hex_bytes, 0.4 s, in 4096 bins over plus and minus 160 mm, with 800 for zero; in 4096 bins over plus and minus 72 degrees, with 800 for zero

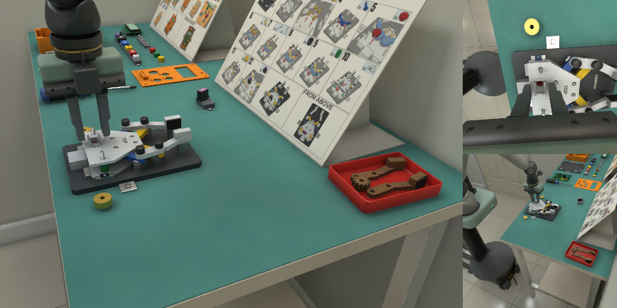R -211 303 562, 0 100 0, 89 0 45, 27. Camera 363, 1 52 85, 100 -3 0

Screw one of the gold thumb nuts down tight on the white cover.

A247EB77A8067FE4E0B4B
